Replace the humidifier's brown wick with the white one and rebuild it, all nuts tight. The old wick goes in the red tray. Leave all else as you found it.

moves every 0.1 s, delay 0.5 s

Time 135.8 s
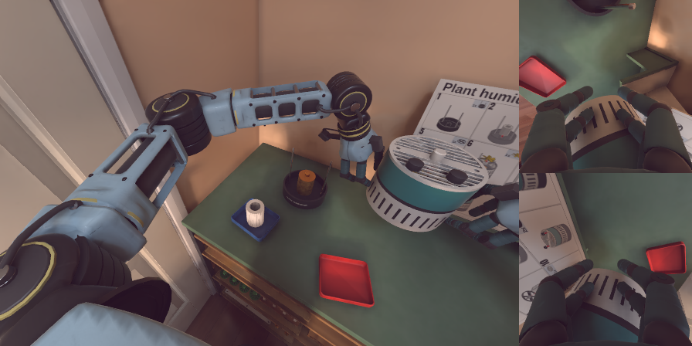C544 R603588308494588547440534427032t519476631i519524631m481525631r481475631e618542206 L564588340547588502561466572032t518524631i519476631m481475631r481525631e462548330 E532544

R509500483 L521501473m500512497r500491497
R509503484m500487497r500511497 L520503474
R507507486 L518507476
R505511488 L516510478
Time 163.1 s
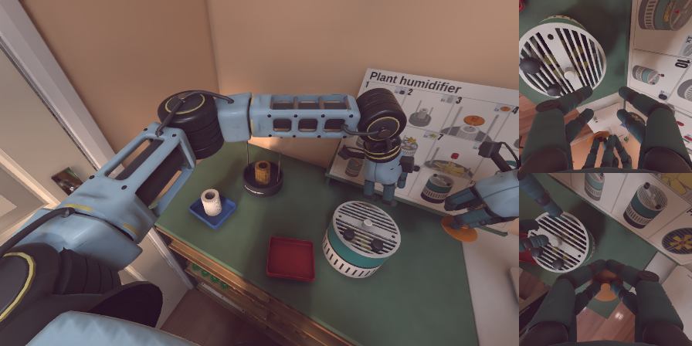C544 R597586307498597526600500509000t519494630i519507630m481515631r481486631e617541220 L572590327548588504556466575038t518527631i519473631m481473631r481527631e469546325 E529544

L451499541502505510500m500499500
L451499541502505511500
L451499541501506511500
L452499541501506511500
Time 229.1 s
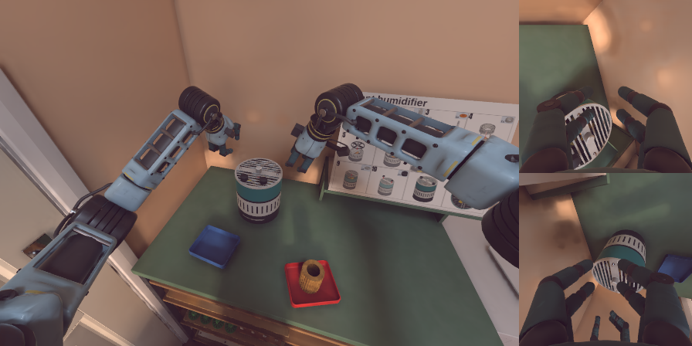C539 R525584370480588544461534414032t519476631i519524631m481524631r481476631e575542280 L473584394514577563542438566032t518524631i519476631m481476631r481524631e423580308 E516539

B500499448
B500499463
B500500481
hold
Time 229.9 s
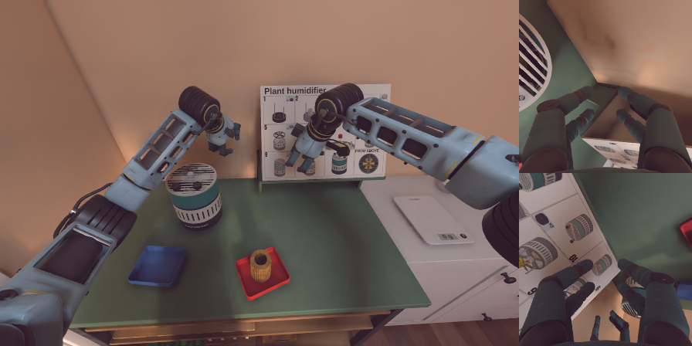C539 R525584370480588544461534414032t519476631i519524631m481524631r481476631e575542280 L472584394513577563543438566032t518524631i519476631m481476631r481524631e422580308 E516539

hold
hold
hold
Le499496501
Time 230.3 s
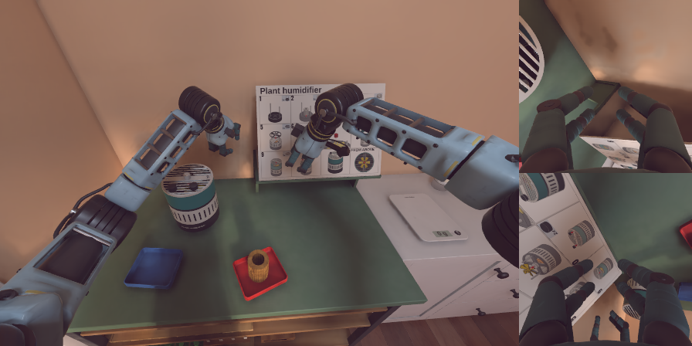C539 R525584370480588544461534414032t519476631i519524631m481524631r481476631e575542280 L473584394514577563542438566032t518524631i519476631m481476631r481524631e423580308 E516539

Le491487502
Le482476502
L501499498e479469502
Le479464501
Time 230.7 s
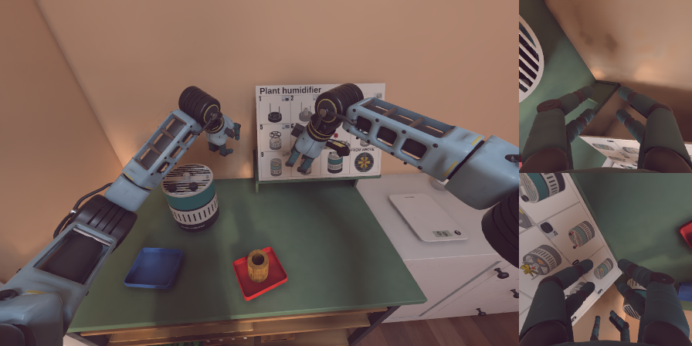C539 R525584370480588544461534414032t519476631i519524631m481524631r481476631e575542280 L473584394514577563543438566032t518524631i519476631m481476631r481524631e423580308 E516539

Le483466500
Le485464499
Le489466499
Le491466499
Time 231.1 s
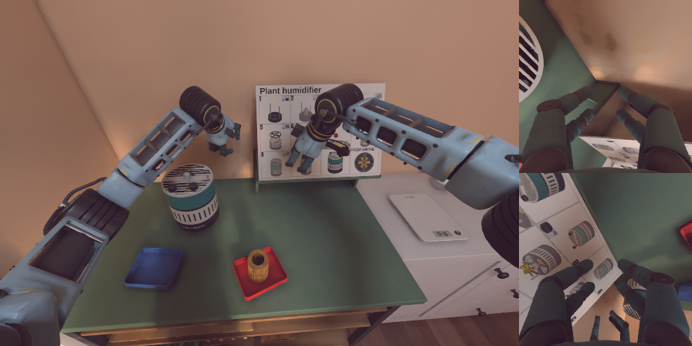C539 R525584370480588544461534414032t519476631i519524631m481524631r481476631e575542280 L473584394513577563543438566032t518524631i519476631m481476631r481524631e420577308 E516539

hold
hold
hold
hold
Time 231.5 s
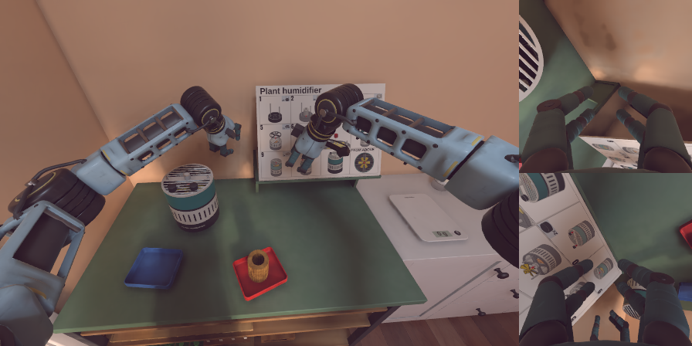C539 R525585370480588544461534414032t519476631i519524631m481524631r481476631e575542280 L473585394513576563543438566032t518524631i519476631m481476631r481524631e413565308 E516539

L499500497499499499500i500499500m500499500r500501500
L494502490492491495500
L487505481484482490500
L480507472477472487500m500499500e497496499
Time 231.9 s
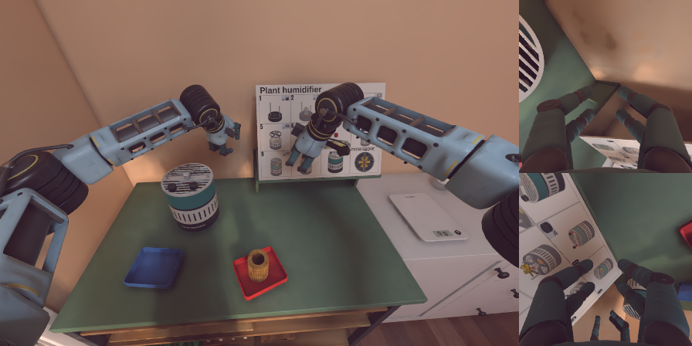C539 R525584370480588544461534414032t519476631i519524631m481524631r481476631e575542280 L473584394513577563542438566032t518524631i519476631m481476631r481524631e410556307 E516539

L476509467473466486500
L475510465472462487500
L475511465471460490500
L475512465472459493500
L475512465472459496500
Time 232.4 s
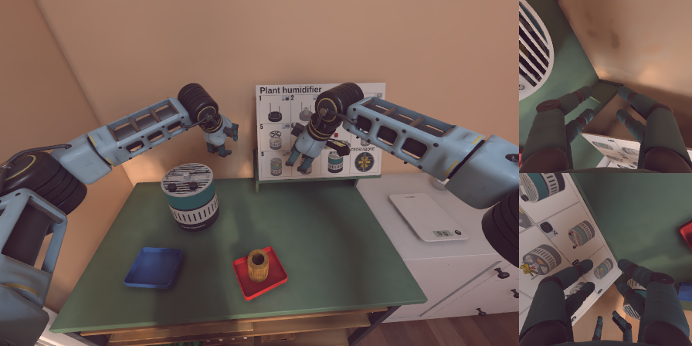C539 R525584370480588544461534414032t519476631i519524631m481524631r481476631e575542280 L471585391512581558533442574033t518525631i519475631m481476631r481525631e410556307 E516539

L476510467475461499500
L479508471478465501500
L487505480486477502500
L494503490492488501500
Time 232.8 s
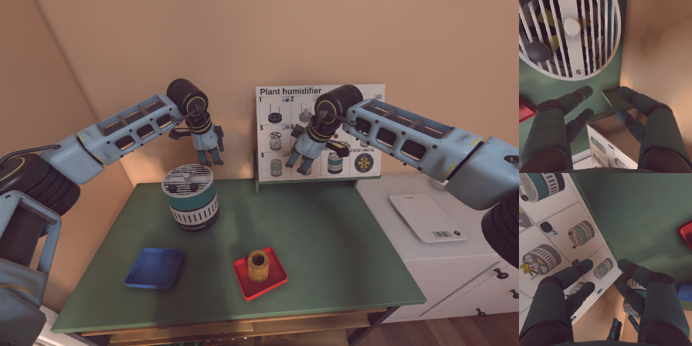C539 R525585370480588544461534414032t519476631i519524631m481524631r481476631e575542280 L462590380507594534488467594033t518525631i519475631m481475631r481525631e408556306 E516539

hold
hold
hold
hold
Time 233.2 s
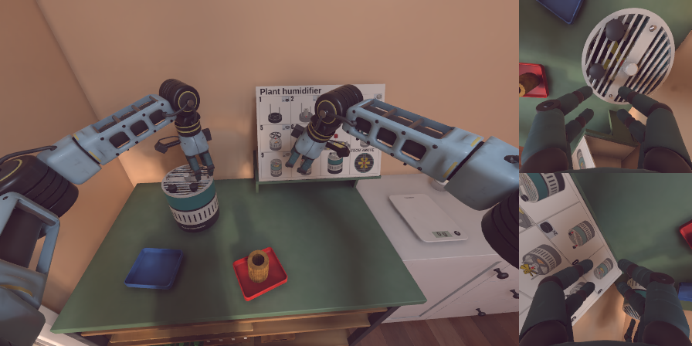C539 R525585370480588544461534414032t519476631i519524631m481524631r481476631e575542280 L453594368501600507445495583033t518525631i519475631m481475631r481525631e407556305 E516539

hold
hold
hold
hold
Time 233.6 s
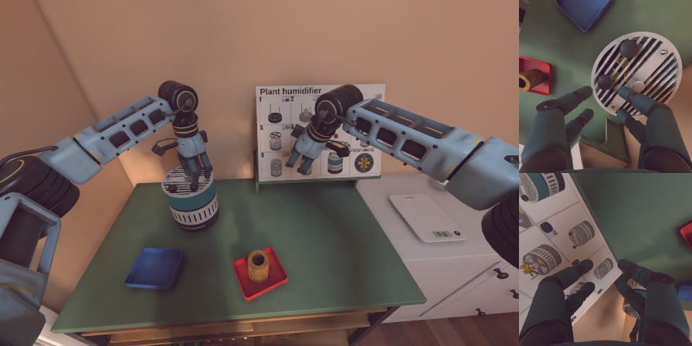C539 R525585370480588544461534414032t519476631i519524631m481524631r481476631e575542280 L452595366500600500436500577033t518525631i519475631m481475631r481525631e407557306 E516539

L500500499
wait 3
L501508498
L501517498
L500522498501500500500
L500519498
L501511498
L501505498
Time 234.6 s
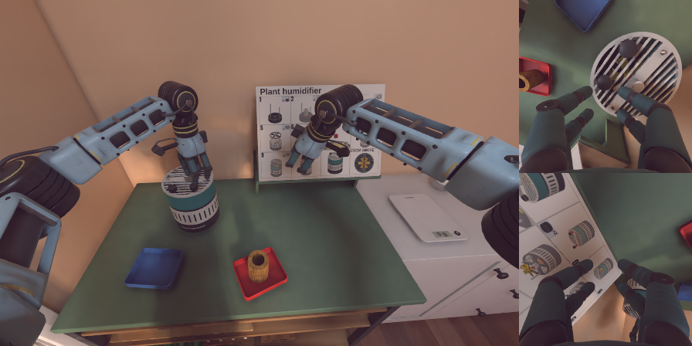C539 R525585370480588544461534414032t519476631i519524631m481524631r481476631e575542280 L452595366500600500436500577033t518525631i519475631m481475631r481525631e407557306 E516539

hold
hold
hold
Lt500494500i500511500m500511500r500489500
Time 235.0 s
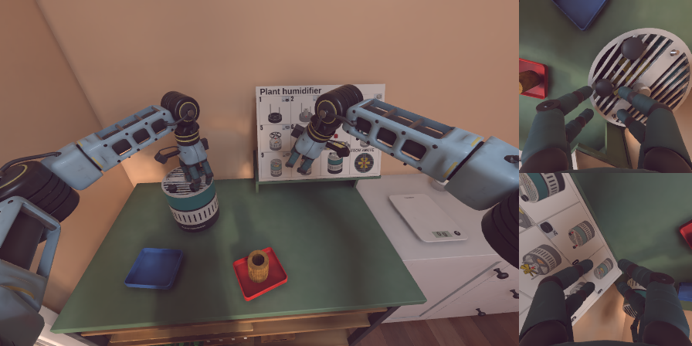C539 R525585370480588544461534414032t519476631i519524631m481524631r481476631e575542280 L451601366500600500436500577033t518525631i519475631m481475631r481525631e406559305 E516539

hold
Lt500494500i500500499m500505500r500495500
Lt500494500i500498499m500504500r500496500
Lt500497499i500506498m500503499r500497499
Lt500495498i500514497m500510497r500490497
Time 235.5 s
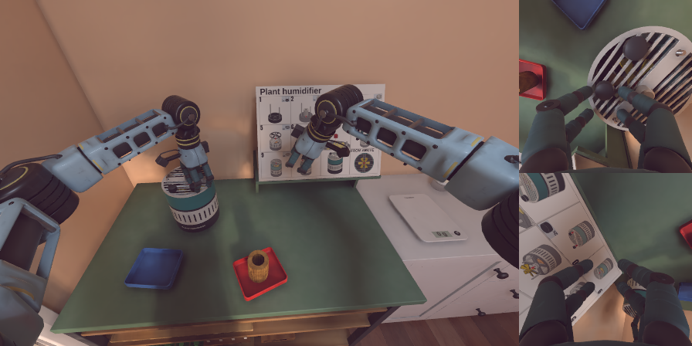C539 R525585370480588544461534414032t519476631i519524631m481524631r481476631e575542280 L451603366500600500436500577033t518525631i519475631m481475631r481525631e406559305 E516539

Lt500492496i500521494m500515494r500486494
Lt500490496m500514494r500487494
L501494499t500488496r500491496
L501486499t500488496m500507497
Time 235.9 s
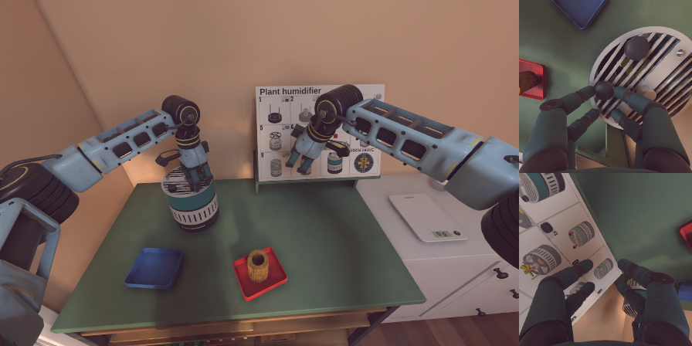C539 R525585370480588544461534414032t519476631i519524631m481524631r481476631e575542280 L451603366500600500436500577024t518517631i519478631m481483631r481516631e406559305 E516539

L501481501500492500500
L502483506500478501500t500490496
L503489511500463501500
L504494515500453500500
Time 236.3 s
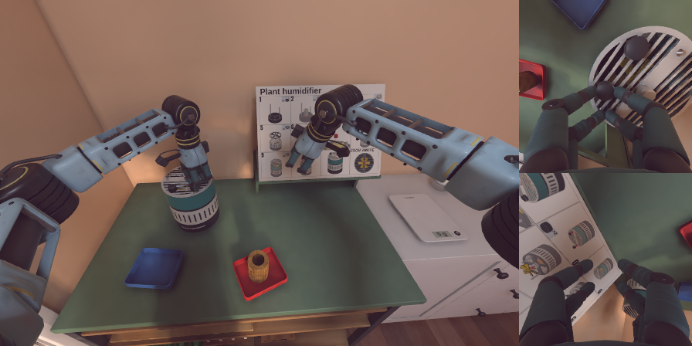C539 R525585370480588544461534414032t519476631i519524631m481524631r481476631e575542280 L451603366500600500436500577019t518517631i519482631m481494628r481506627e406559305 E516539

L504498516500449500500
L504499517500448500500
L504499517500447500500
L504499516501447500500
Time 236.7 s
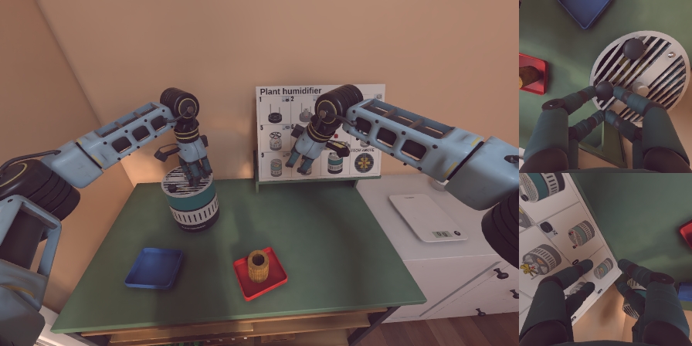C539 R525585370480588544461534414032t519476631i519524631m481524631r481476631e575542280 L452598367500600500430500571019t518516631i519481631m481494628r481506628e407558306 E516539

L504502514501454501500
L503507510501466501500
L502508505501480500500
L501506501501491500500
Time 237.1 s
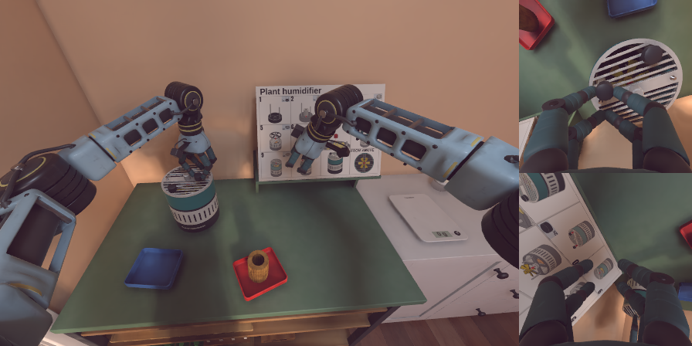C539 R525585370480588544461534414032t519476631i519524631m481524631r481476631e575542280 L453597373500600499402500520019t518516630i519481631m481494628r481506628e413557309 E516539

hold
Lt500490497i500518493
hold
hold
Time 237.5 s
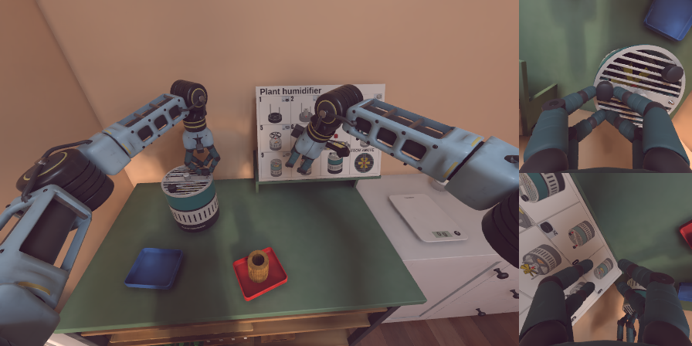C539 R525585370480588544461534414032t519476631i519524631m481524631r481476631e575542280 L454598378499600499406499465019t518516630i519481631m481494628r481506628e419557311 E516539

hold
L500499498
hold
hold
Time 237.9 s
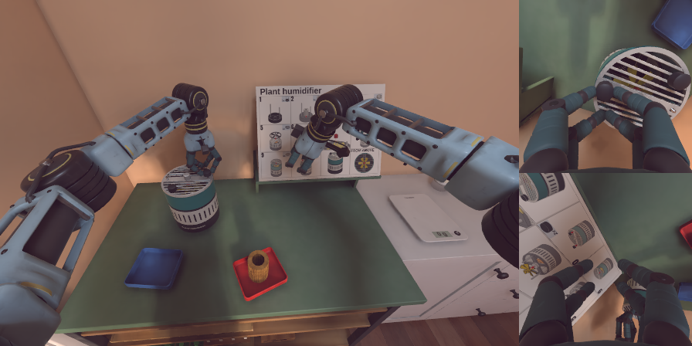C539 R525585370480588544461534414032t519476631i519524631m481524631r481476631e575542280 L454600379500600500410500457019t518516630i519481631m481494628r481506628e420558312 E516539

hold
L500501497500491500500e500498500
L499504496500483500500
L499506496500483500500
L499506497
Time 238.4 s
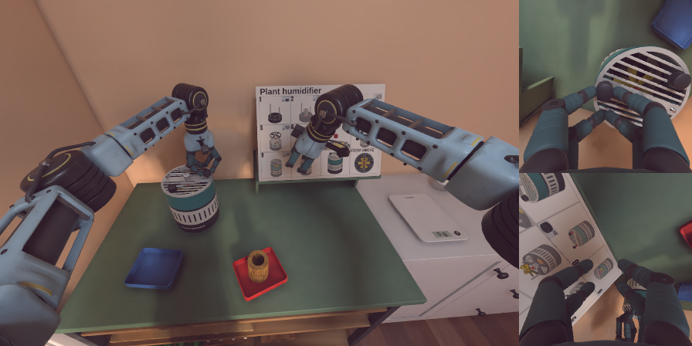C539 R525585370480588544461534414032t519476631i519524631m481524631r481476631e575542280 L454600379500600500409500458019t518517631i519481631m481494628r481506628e419558311 E516539

hold
hold
hold
L504499499500525500500
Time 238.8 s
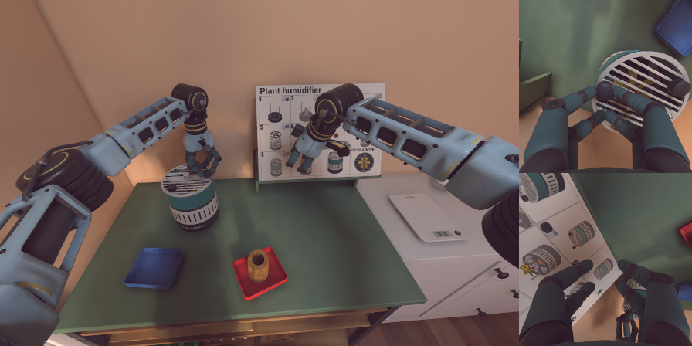C539 R525585370480588544461534414032t519476631i519524631m481524631r481476631e575542280 L453600379500600500415500447019t518517631i519481631m481494628r481506628e419557311 E516539

L508499501500550500500
L511499500500568500500
L511499499500569500500
L508497497500550500500
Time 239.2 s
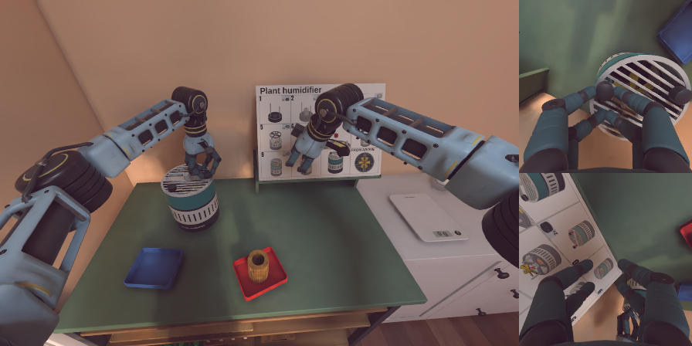C539 R525585370480588544461534414032t519476631i519524631m481524631r481476631e575542279 L453602378500600500418500443019t518517631i519481631m481494628r481506628e418557311 E516539

L505496497500527500500
L502496497
hold
hold
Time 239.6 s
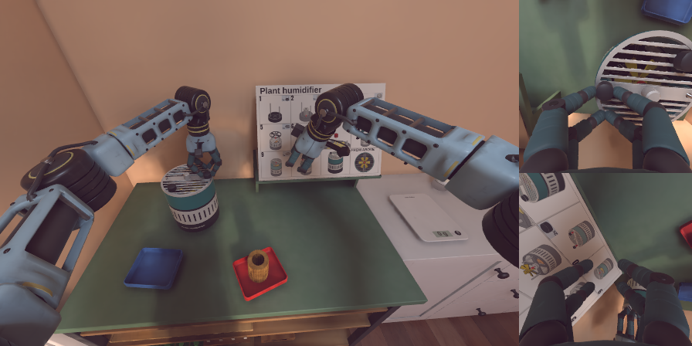C539 R525585370480588544461534414032t519476631i519524631m481524631r481476631e575542279 L455602379500600500400500495019t518517631i519481631m481494628r481506628e420557311 E516539

hold
L504498496500523500500
L507500494500546500500
L508500492500564500500
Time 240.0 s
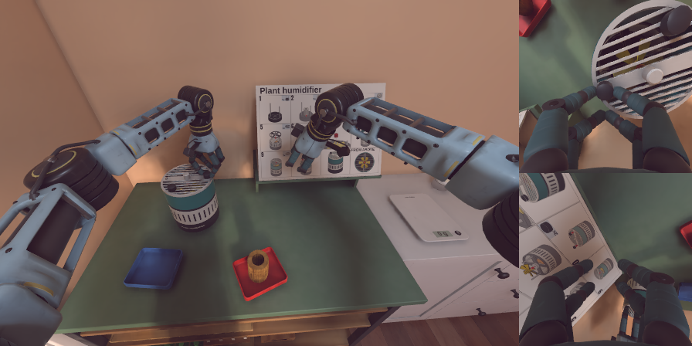C539 R525585370480588544461534414032t519476631i519524631m481524631r481476631e575542279 L457601379500600500404500528019t518517631i519481631m481494628r481506628e421557312 E516539

L507500490500569500500
L506500489500570500500
L504500488500570500500
L501500487500569500500
L499500487500569500500
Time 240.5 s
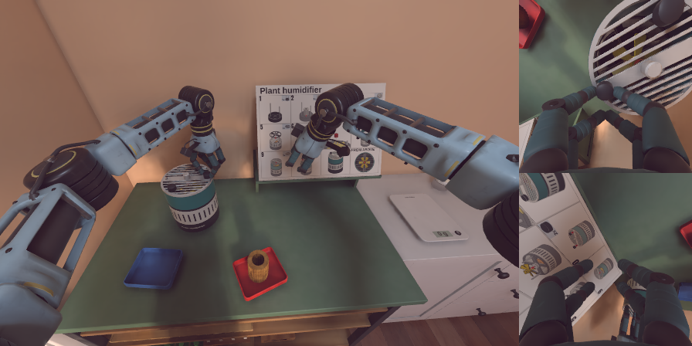C539 R525584370480588544461534414032t519476631i519524631m481524631r481476631e575542279 L458601379500600500413500549019t518517631i519482631m481494628r481506628e421557312 E516539

L497500488500569500500
L495500489500570500500
L493500490500570500500
L492500492500570500500
